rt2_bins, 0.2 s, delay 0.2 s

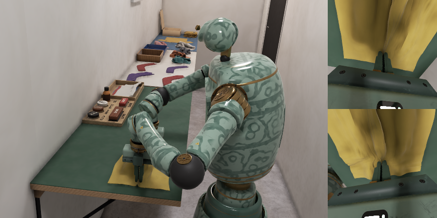R 381 108 13, 0 1 -100, 100 1 0, 2. L 390 275 14, 0 -1 -100, -100 0 0, 3. Base. Camera 235 1266 674, 8 -93 -36, -99 -10 6

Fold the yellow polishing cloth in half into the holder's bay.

0 128 128 136 128 128 126 252 128 128 134 128 128 125 242 128 128 128
